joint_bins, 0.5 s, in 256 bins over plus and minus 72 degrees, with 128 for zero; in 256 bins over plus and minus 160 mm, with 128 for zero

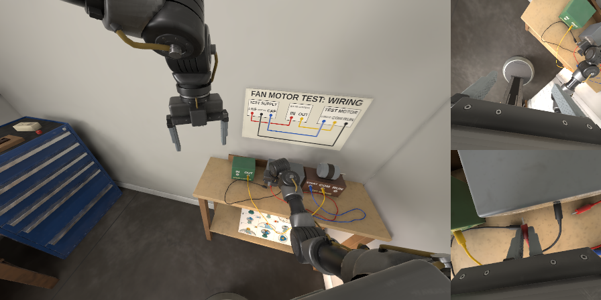R joints 22 9 10 80 -16 -89 32, 592 -393 59, 23 -12 -96, -46 -89 0, 11. L joints 144 -7 -120 91 -50 53 -167, 457 -26 525, 0 0 -100, 0 -100 0, 110. Torso joints 866. Camera 133 -19 770, 74 -17 -65, -22 -98 0

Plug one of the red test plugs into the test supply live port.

131 129 127 122 129 130 128 0 128 128 128 128 128 128 128 255 128
